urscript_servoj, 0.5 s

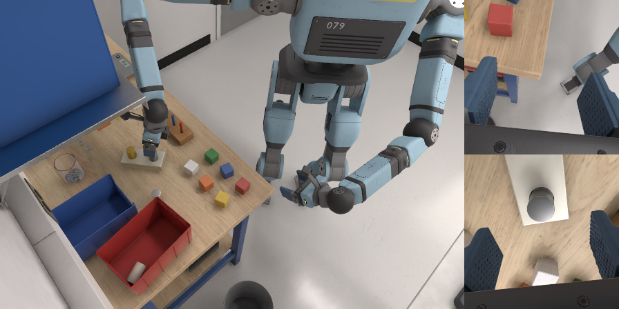R joints -21 94 -10 107 -109 64 119, 402 -647 125, -1 -21 -98, -100 6 0, 84. L joints 49 -3 -59 60 -83 83 -83, 539 -169 136, -56 -63 -53, -75 66 0, 77. Torso joints 475. Camera 1064 -381 1057, -56 1 -83, -4 100 4
servoj([-0.3717, 1.6327, -0.1827, 1.8690, -1.9032, 1.1181, 2.0750]) # right
rq_move(28) # right
servoj([0.8609, -0.0578, -1.0368, 1.0534, -1.4514, 1.4554, -1.4466]) # left
rq_move(46) # left
set_torso([0.475])

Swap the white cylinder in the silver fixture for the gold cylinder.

servoj([-0.3405, 1.6982, -0.2265, 1.9028, -1.8525, 1.0926, 2.1026]) # right
servoj([0.8604, -0.0568, -1.0370, 1.0553, -1.4519, 1.4548, -1.4456]) # left
